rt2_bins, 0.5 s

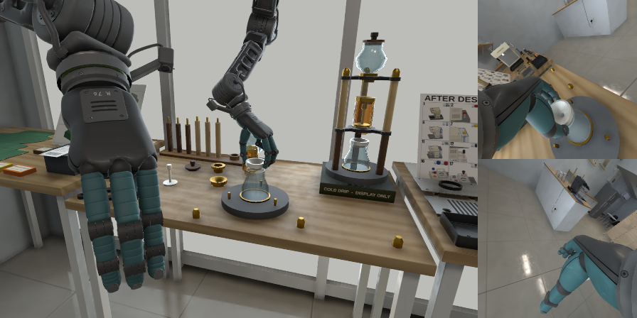R 591 -263 988, 0 0 -100, 100 0 0, 96, tips 15 -12 123, 21 106 124, 4 106 125, -13 107 122. L 172 120 874, 2 0 -100, -86 -51 -2, 51, tips 16 -14 124, 24 -80 125, 6 -80 125, -10 -43 55. Base. Camera 859 -290 1146, -84 44 -32, 46 89 1

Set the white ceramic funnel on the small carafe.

0 128 128 128 128 128 128 0 128 128 128 128 128 128 128 128 128 128 128 128 128 128 121 128 128 128 159 128 128 128 128 128 128 128 128 128 128 128 128 128 128 128
